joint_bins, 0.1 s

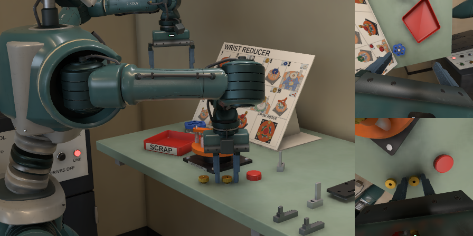R joints 92 32 -109 107 -94 72 7, 417 -107 15, 1 0 -100, 93 -37 1, 35. L joints 128 60 -117 102 -71 92 -67, 439 319 223, 0 0 -100, -97 26 0, 110. Torso joints 389. Base. Camera -191 -1375 554, 34 90 -26, 93 -36 -4

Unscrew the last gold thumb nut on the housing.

131 129 130 130 131 131 132 82 128 128 128 128 128 128 128 255 128 128 128 128
